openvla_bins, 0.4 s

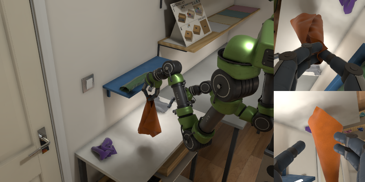R 213 104 1604, -70 71 3, 42 45 -78, 49, tips 0 -34 145, 12 33 146, -12 32 146. L 66 31 1440, -15 74 66, -93 -34 16, 0, tips 0 7 146, 12 -4 147, -12 -5 148. Camera 1093, 1 -87 -50

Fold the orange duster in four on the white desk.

128 128 128 128 128 128 101 128 128 128 128 128 128 128 128 128 128 128 128 128 128 128 0 128 128 128 128 128 128 128 128 128
